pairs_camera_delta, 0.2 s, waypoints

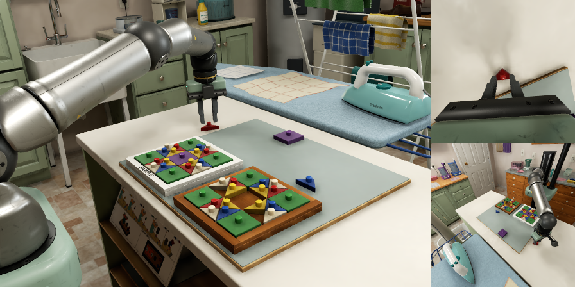R -21 -75 1284, 7 92 39, 98 -14 15, 28. Base. Camera 473, -7 -92 -40

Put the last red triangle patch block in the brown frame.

position x=+1 y=+7 z=+3 rotation rx=+0.0 ry=-0.1 rz=-0.1 | base forward=+0 left=+0 turn_left=+0.0
